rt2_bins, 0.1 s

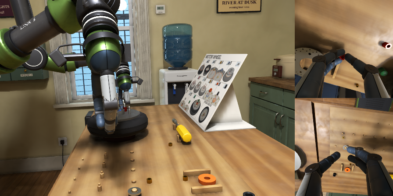R 447 -380 169, 0 0 -100, -20 98 0, 16, tips 0 -17 146, 12 16 147, -12 16 146. L 467 249 48, -1 5 -100, 24 -97 -5, 1, tips 0 10 146, 12 -6 147, -12 -11 147. Base. Camera 486 -800 284, 7 98 -18, 100 -8 -4

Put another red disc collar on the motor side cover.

0 128 128 128 128 128 128 223 128 128 128 128 128 128 128 128 128 129 112 137 128 128 114 255 128 128 128 128 128 128 128 128 128 128 128 128
